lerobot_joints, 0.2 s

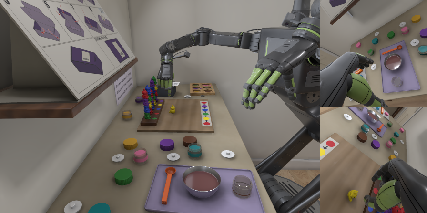R joints 99 46 -105 85 123 -54 -45, 533 -168 127, 0 -1 -100, 29 96 -1, 22, tips 15 21 124, 15 73 125, 6 43 74, -10 40 66, -22 39 60. L joints 36 86 -4 118 84 -88 28, 397 400 273, 0 0 -100, -100 0 0, 96, tips 15 12 123, 21 -106 124, 4 -106 125, -13 -107 122, -28 -104 102. Torso joints 349. Base. Camera 714 834 458, -12 -92 -37, -99 15 -6
{"right_j1.pos": 99.2, "right_j2.pos": 45.9, "right_j3.pos": -104.8, "right_j4.pos": 84.7, "right_j5.pos": 122.5, "right_j6.pos": -54.0, "right_j7.pos": -45.5, "right_grip.pos": 23, "right_thumb_x.pos": 15.4, "right_thumb_y.pos": 20.8, "right_thumb_z.pos": 124.2, "right_index_x.pos": 15.2, "right_index_y.pos": 72.7, "right_index_z.pos": 125.4, "right_middle_x.pos": 6.1, "right_middle_y.pos": 43.2, "right_middle_z.pos": 73.8, "right_ring_x.pos": -9.6, "right_ring_y.pos": 39.9, "right_ring_z.pos": 66.3, "right_little_x.pos": -21.6, "right_little_y.pos": 38.8, "right_little_z.pos": 59.8, "left_j1.pos": 36.2, "left_j2.pos": 86.1, "left_j3.pos": -4.1, "left_j4.pos": 118.0, "left_j5.pos": 84.3, "left_j6.pos": -87.6, "left_j7.pos": 28.3, "left_grip.pos": 100, "left_thumb_x.pos": 15.0, "left_thumb_y.pos": 12.0, "left_thumb_z.pos": 123.1, "left_index_x.pos": 21.1, "left_index_y.pos": -105.6, "left_index_z.pos": 124.2, "left_middle_x.pos": 4.0, "left_middle_y.pos": -106.2, "left_middle_z.pos": 125.3, "left_ring_x.pos": -12.5, "left_ring_y.pos": -106.9, "left_ring_z.pos": 121.5, "left_little_x.pos": -28.1, "left_little_y.pos": -104.4, "left_little_z.pos": 102.2, "t1.pos": 349.1, "forward.pos": 0.0, "left.pos": 0.0, "turn_left.pos": 0.0}

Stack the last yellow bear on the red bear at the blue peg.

{"right_j1.pos": 94.7, "right_j2.pos": 46.6, "right_j3.pos": -104.1, "right_j4.pos": 84.5, "right_j5.pos": 123.4, "right_j6.pos": -53.8, "right_j7.pos": -52.3, "right_grip.pos": 23, "right_thumb_x.pos": 15.2, "right_thumb_y.pos": 20.7, "right_thumb_z.pos": 124.4, "right_index_x.pos": 15.1, "right_index_y.pos": 72.9, "right_index_z.pos": 125.2, "right_middle_x.pos": 5.9, "right_middle_y.pos": 43.5, "right_middle_z.pos": 73.8, "right_ring_x.pos": -9.6, "right_ring_y.pos": 39.9, "right_ring_z.pos": 66.4, "right_little_x.pos": -21.4, "right_little_y.pos": 38.7, "right_little_z.pos": 59.7, "left_j1.pos": 36.0, "left_j2.pos": 86.2, "left_j3.pos": -4.0, "left_j4.pos": 118.1, "left_j5.pos": 84.3, "left_j6.pos": -87.4, "left_j7.pos": 28.3, "left_grip.pos": 100, "left_thumb_x.pos": 15.0, "left_thumb_y.pos": 12.0, "left_thumb_z.pos": 123.1, "left_index_x.pos": 21.1, "left_index_y.pos": -105.6, "left_index_z.pos": 124.2, "left_middle_x.pos": 4.0, "left_middle_y.pos": -106.2, "left_middle_z.pos": 125.3, "left_ring_x.pos": -12.6, "left_ring_y.pos": -106.9, "left_ring_z.pos": 121.5, "left_little_x.pos": -28.1, "left_little_y.pos": -104.4, "left_little_z.pos": 102.2, "t1.pos": 349.3, "forward.pos": -0.1, "left.pos": -0.1, "turn_left.pos": 0.0}
